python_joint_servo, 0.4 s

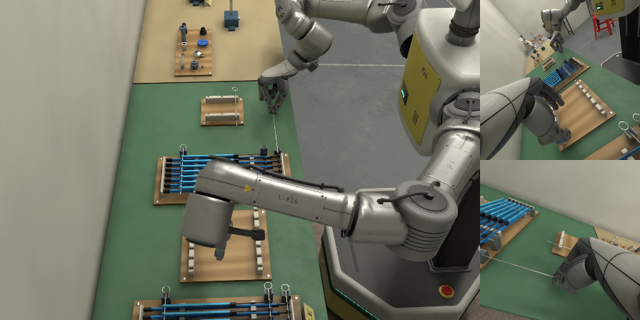R joints 57 53 -42 135 -129 98 -88, 483 -103 26, 3 26 -97, 99 -15 -1, 0, tips 17 42 134, 19 51 134, 7 47 72, -11 45 63. L joints 84 77 -72 74 137 -88 -76, 633 424 126, 0 -1 -100, 5 100 -1, 49, tips 13 -18 134, 25 -84 136, 7 -84 136, -11 -44 71. Torso joints 503. Base. Camera 622 1062 1002, -3 -70 -71, -100 4 0
right.servo_j([1.001, 0.926, -0.731, 2.363, -2.249, 1.709, -1.527])
right.gripper.move(0.000)
right.move_thumb(0.017, 0.042, 0.134)
right.move_index(0.019, 0.051, 0.134)
right.move_middle(0.007, 0.047, 0.072)
right.move_ring(-0.011, 0.045, 0.063)
left.servo_j([1.468, 1.350, -1.260, 1.292, 2.386, -1.532, -1.318])
left.gripper.move(0.049)
left.move_thumb(0.013, -0.018, 0.134)
left.move_index(0.025, -0.084, 0.136)
left.move_middle(0.007, -0.084, 0.136)
left.move_ring(-0.011, -0.044, 0.071)
torso.move(0.503)
base.move(0.000, 0.000, 0.000)

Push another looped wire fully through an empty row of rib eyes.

right.servo_j([1.047, 0.839, -0.772, 2.341, -2.281, 1.764, -1.487])
right.move_thumb(0.017, 0.049, 0.132)
right.move_index(0.019, 0.050, 0.134)
